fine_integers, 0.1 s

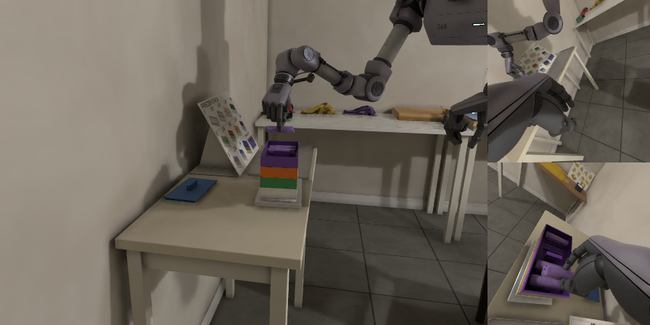R 589 -223 208, -4 -6 -100, 81 58 -7, 5, tips 15 33 124, 22 62 125, 5 45 64, -12 42 58, -28 39 52. L 292 210 221, 0 -4 -100, -8 100 -4, 21, tips 15 -29 124, 22 -65 125, 5 -65 125, -11 -40 66, -27 -37 60. Base. Camera 1247 827 455, -43 -86 -29, -89 45 0
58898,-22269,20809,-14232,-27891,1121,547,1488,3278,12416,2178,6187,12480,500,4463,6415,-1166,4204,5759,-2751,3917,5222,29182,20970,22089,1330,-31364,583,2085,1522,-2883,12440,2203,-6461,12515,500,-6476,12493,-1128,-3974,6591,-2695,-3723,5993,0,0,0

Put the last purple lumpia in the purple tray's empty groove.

62024,-16933,22111,-14109,-27946,1395,0,1614,3923,12216,2187,5589,12308,500,4464,6407,-1145,4130,5830,-2711,3849,5274,29186,20948,22094,1332,-31358,618,2098,1501,-2854,12384,2173,-6537,12516,500,-6493,12500,-1147,-3972,6601,-2725,-3716,6002,-2,1,-1
